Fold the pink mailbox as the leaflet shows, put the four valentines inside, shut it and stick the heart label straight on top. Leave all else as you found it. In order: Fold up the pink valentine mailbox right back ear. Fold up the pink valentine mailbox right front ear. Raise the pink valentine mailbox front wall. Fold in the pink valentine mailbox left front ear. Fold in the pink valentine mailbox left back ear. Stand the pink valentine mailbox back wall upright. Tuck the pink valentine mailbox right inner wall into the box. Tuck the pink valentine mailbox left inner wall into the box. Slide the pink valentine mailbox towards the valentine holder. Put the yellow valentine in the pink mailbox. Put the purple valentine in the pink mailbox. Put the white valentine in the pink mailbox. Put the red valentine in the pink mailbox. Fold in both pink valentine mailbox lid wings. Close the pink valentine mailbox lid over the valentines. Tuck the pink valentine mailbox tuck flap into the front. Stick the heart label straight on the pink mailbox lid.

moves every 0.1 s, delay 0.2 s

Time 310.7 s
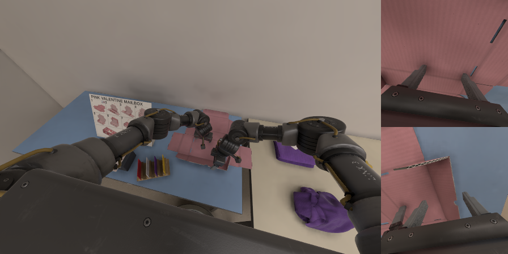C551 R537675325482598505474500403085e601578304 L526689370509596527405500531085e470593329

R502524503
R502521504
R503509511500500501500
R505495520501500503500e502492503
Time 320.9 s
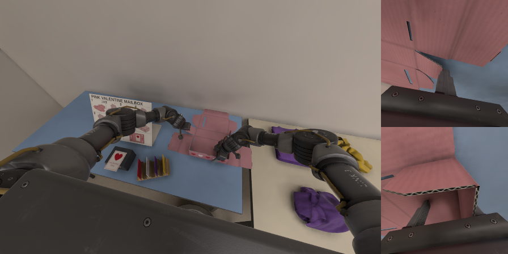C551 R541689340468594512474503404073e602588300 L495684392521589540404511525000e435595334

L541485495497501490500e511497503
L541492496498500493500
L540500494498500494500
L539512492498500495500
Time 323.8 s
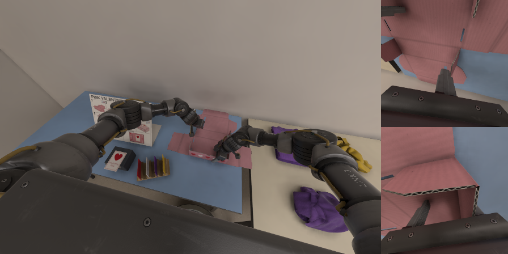C551 R540689340468594512474503404073e601588300 L518667383532588535412514545002e441588338

L498503503503518509540
L498503503503518508540e507488505
L497503503503519508540
L497503503503518509529
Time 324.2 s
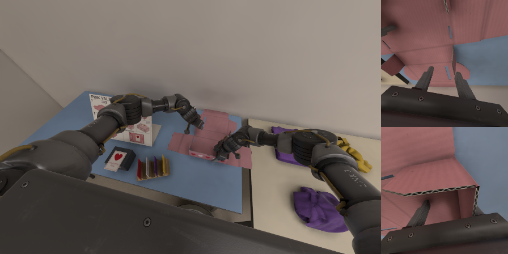C551 R540689340468594512474503404073e601588300 L516666383529590531425501566059e442584340

L498504503503518509500
L498504503504518509500
L497504503504518508500
L497504503503518508500
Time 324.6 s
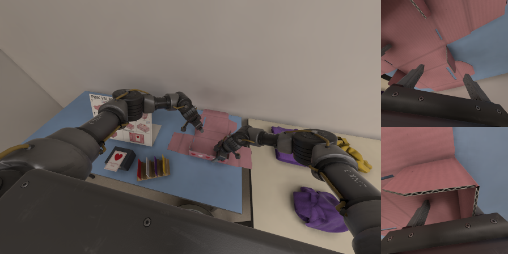C551 R540689340468594512474503404073e601588300 L515667384526592529445490583096e445579341

L497504504503518509500
L498505504503518509500
L497505504504519509500
L497505504503518508500
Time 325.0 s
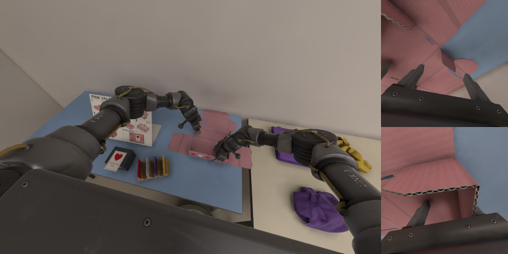C551 R541689340468594512474503404073e602588300 L514668384522593528469480593096e448576342

L497505504503518508500e510491502
L498506504503518509500
L498505504504518509500
L498507504503517508500
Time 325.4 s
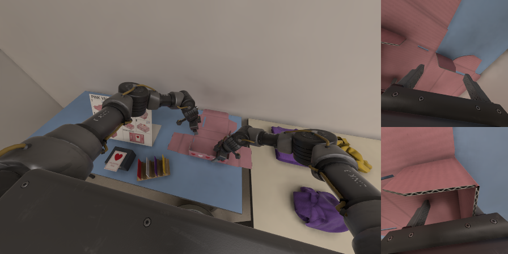C551 R541689340468594512474503403073e601588300 L513669384519594527497473596096e451574342

L497510505503515507500
L498521507502509504500
L500531509500504502500
L501539510
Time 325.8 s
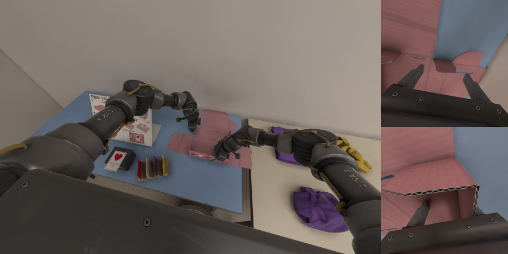C551 R540689340468594512474503403073e601588300 L512671385515595528521469593096e455572342

L503537511500500500500
L502526507
L501511505
hold
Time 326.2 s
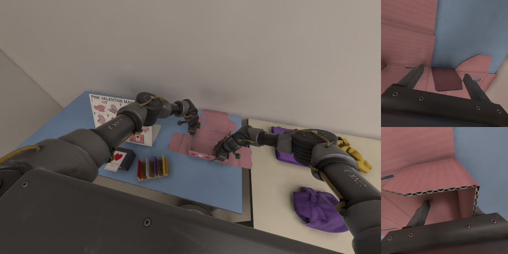C551 R540689340468594512474503403073e601588300 L512685388514595528523469592096e462582337

L500504503
hold
L499502499499500500500
L497498490498500500500
L495492484495500501500
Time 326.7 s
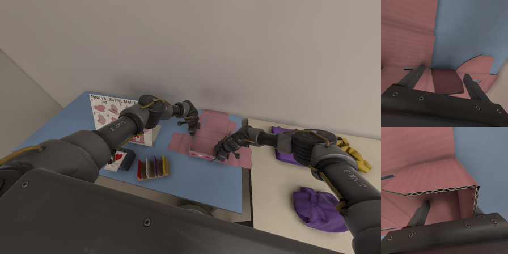C551 R540689340468594512474503404073e601588300 L512685388514595528523469592095e464584336

L495485484493500502500
L495484482490501503500
L495484480489501503500e495481507
L494486477488501503500
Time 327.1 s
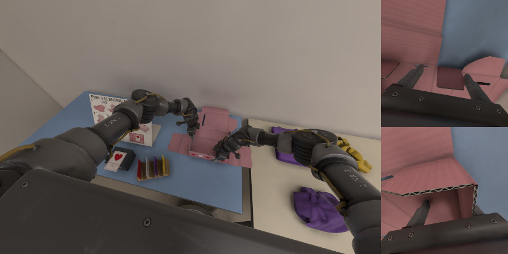C552 R541689340468594512474503403074e602588300 L510680382513597522523476594097e459579339

L493488475488501503500
L493492473488501504500
L492497471488501504500
L492502471490501504500
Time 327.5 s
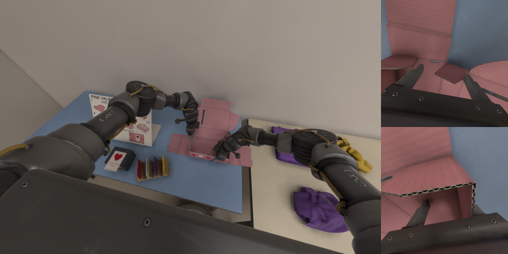C551 R540689341467594512474503403074e601588300 L508673374510599509525489596098e457573342

L492507472494500504500
L494512477496500504500
L496515486
L497517494496500502468
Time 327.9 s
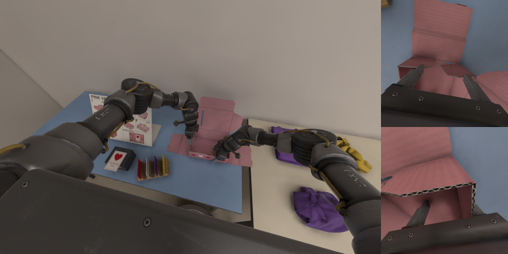C551 R540689341467594512474503403074e601588300 L506671365506600503526496597096e454571343

L498518497
L497519497
L498516500
L498514503498500501500
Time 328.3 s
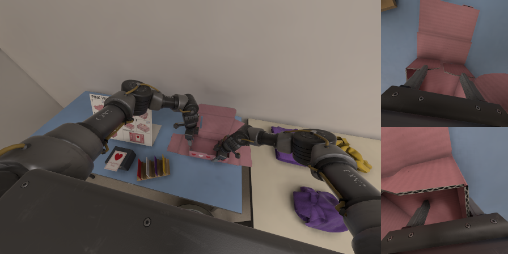C551 R540689341467594512474503403074e601588301 L505673362504600502526497597073e454572343

hold
hold
hold
R500506498
R500499496497501499500
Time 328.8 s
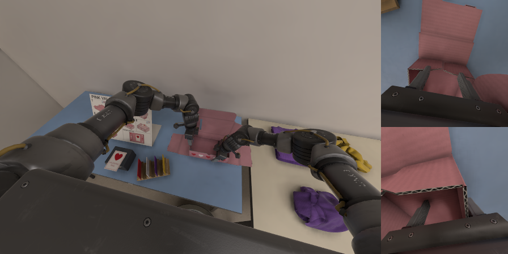C551 R540689341467594512474503403074e601588301 L505673361504600500526499597066e454572343

R504484494500505495500e511485502
R509466494505509491500e517475504
R514455495508511488500e516469506
R515456496508512488480e509471507
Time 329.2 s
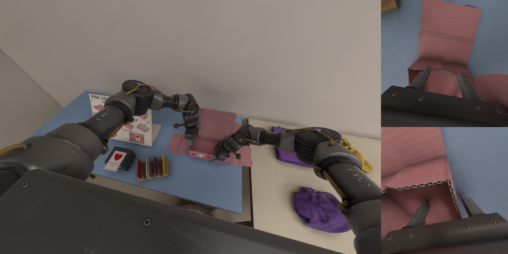C551 R541684339472595514470505405074e603586300 L505673361504600499526499596065e454572342

R516464499507513491500
R519474500505515494500
R523486501504517499500
R525494503503518503500
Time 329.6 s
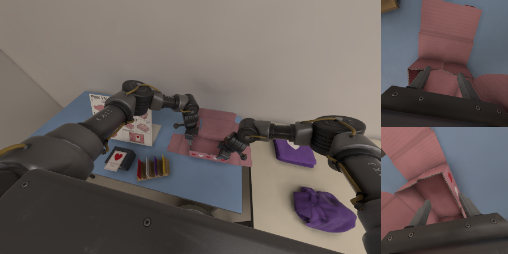C551 R548668337489595528456521413060e608575302 L505673361504600500526499596065e454572342

R526499504503519505500
R526500505503519506500
R526501504503519506500
R526501504503519506500
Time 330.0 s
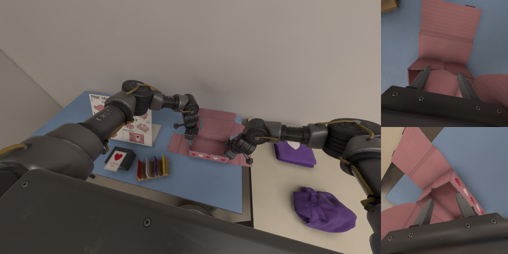C551 R557664337494593535435523428054e615574299 L505673361504600500526499596065e454572342

R526501504503519506500e518501485
R526501504503519506500
R527502504503519505500
R529505503502519505500
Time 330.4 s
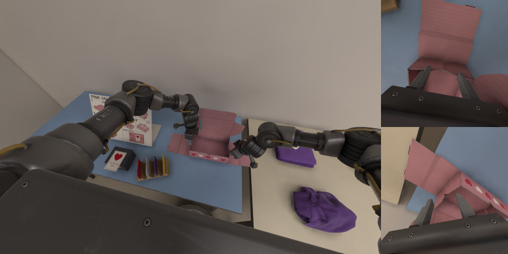C551 R568664337497591541416520449054e624575292 L505673361504600500526499596065e454572342

R535509503502519505500
R542513503501519506500
R545517502501519506500e521505474
R546518503501519506500e518504476
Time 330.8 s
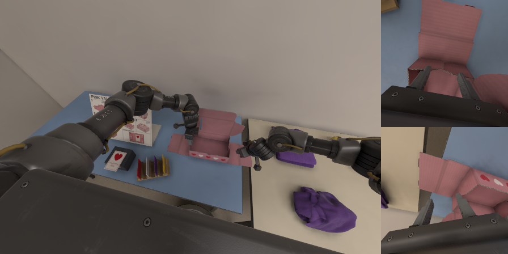C551 R580665337501590545405515473054e632577284 L505673361504600500526499596065e454572342

R544519502501519505500e515505478
R545518503501519505500
R543519502501519506500
R540521503501518505500
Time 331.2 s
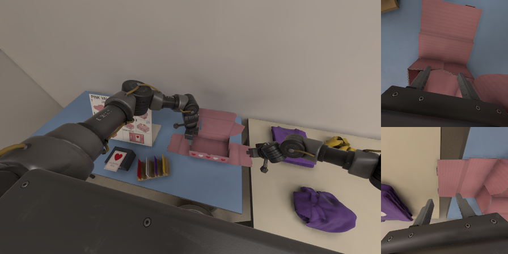C551 R598672337506589545400507500054e639579275 L505673361504600500526499596065e454572342

R529532502498513504500
R516540503495508503500e489516505
R505535503
R500522503
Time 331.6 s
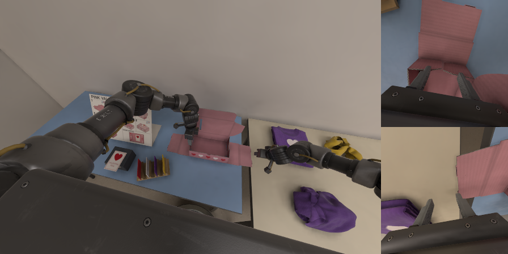C551 R612682337510590543402500521054e641583268 L505673361504600500526499596065e454572343

R499510502499500500500
hold
hold
R495505507499499500500
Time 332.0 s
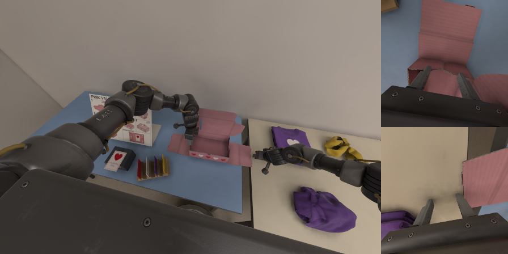C551 R613689338510591540403500523054e638587271 L505673361504600500526499596065e454572343

R490506511499498500500
R488506512
R491505510
R495502507
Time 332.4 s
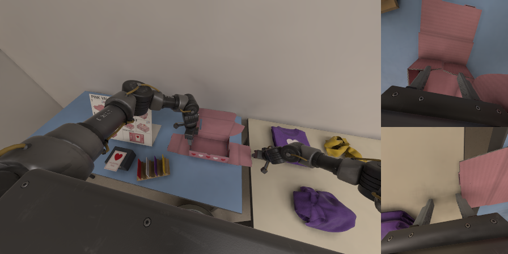C551 R611689339509591540402500522053e637587272 L505673361504600500526499597065e454572343

R494497508
R493490508
R491482507
R489478505502500501500
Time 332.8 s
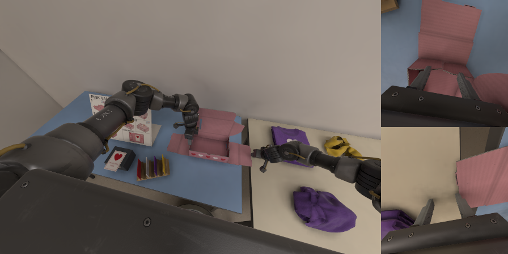C551 R610688340510592539402501522052e635587273 L504673361504600500526499597064e454572342

R486476506e505487502
R481477506503499501500e502489505
R475480508503499501500
R470491509504500503500
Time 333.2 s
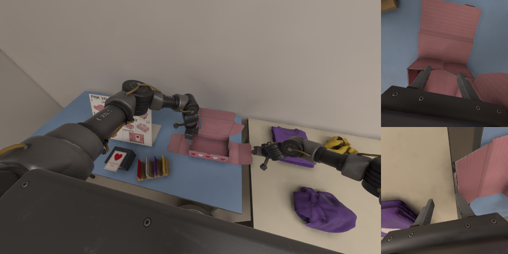C551 R607679341510591541403501522052e637584273 L504673361504600500526499597063e454572342

R466501510505500506518 L499513500
R463501510506499511500
R465490510506499514500
R464483510505500516500e503499496
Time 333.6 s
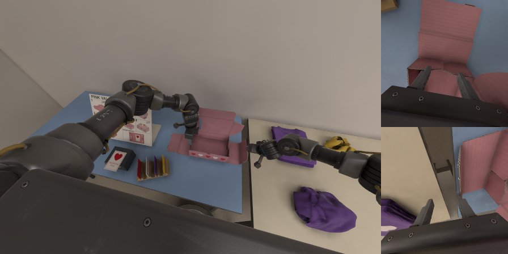C551 R597675343506588547403494522056e637583275 L505673361504600500526499597063e454572342

R463484510505500516500e500501499
R461492511505500516500e497507499
R462502510504500515473
R466511510503500512500
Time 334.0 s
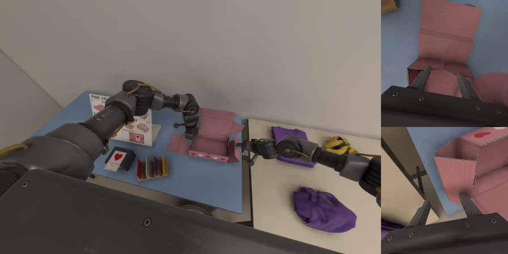C551 R582669346487584553406473521069e637584273 L505673361504600500526499597063e454572342

R473516508502500508500
R479513507
R482507505
R483504505
